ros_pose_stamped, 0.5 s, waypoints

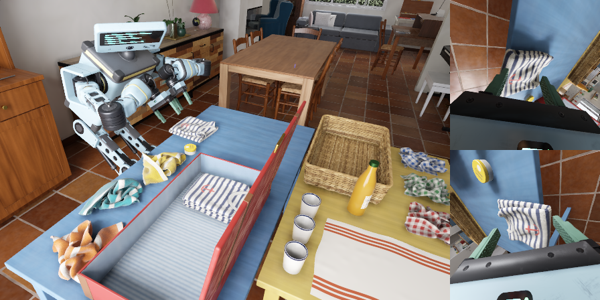R 445 -76 95, 60 11 -79, -80 2 -60, 110. L 445 71 100, 62 -11 -78, 78 4 62, 66. Base. Camera 1213 -1170 740, -32 78 -54, 91 41 4
right_pose: {position: {x: 0.4445, y: -0.0764, z: 0.0951}, orientation: {x: -0.675, y: 0.663, z: -0.188, w: 0.263}}
right_gripper: {position: 0.1100}
left_pose: {position: {x: 0.4446, y: 0.0711, z: 0.1000}, orientation: {x: 0.667, y: 0.666, z: 0.193, w: 0.273}}
left_gripper: {position: 0.0662}
base: {forward: 0.0000, left: 0.0000, turn_left: 0.000}

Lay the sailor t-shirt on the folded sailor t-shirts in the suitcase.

right_pose: {position: {x: 0.4450, y: -0.0771, z: 0.0944}, orientation: {x: -0.675, y: 0.663, z: -0.188, w: 0.263}}
left_pose: {position: {x: 0.4452, y: 0.0705, z: 0.0997}, orientation: {x: 0.667, y: 0.666, z: 0.193, w: 0.272}}
base: {forward: -0.0135, left: 0.0192, turn_left: -0.033}
